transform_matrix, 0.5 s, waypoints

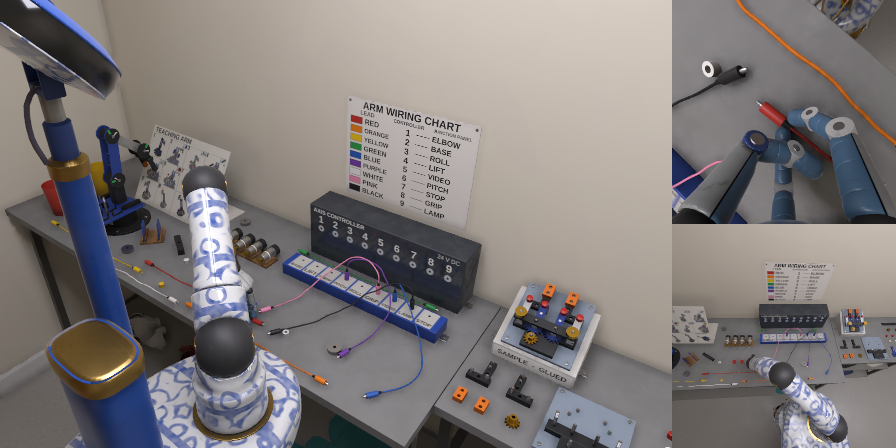R 374 286 816, 6 -38 -92, -15 91 -38, 21, tips 0 28 103, 13 6 146, -12 6 146. Base. Camera -380 -597 1841, 67 52 -53, 62 -79 1
matrix: -0.987 -0.150 0.061 0.374 -0.162 0.911 -0.378 0.286 0.001 -0.383 -0.924 0.816; gripper: 0.021; thumb: 0.000 0.028 0.103; index: 0.013 0.006 0.146; middle: -0.012 0.006 0.146
base: 0.000 0.000 0.000

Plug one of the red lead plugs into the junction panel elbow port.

matrix: -0.988 -0.143 0.058 0.375 -0.154 0.912 -0.380 0.285 0.001 -0.385 -0.923 0.813; gripper: 0.000; index: -0.005 0.000 0.137; middle: 0.005 -0.001 0.137
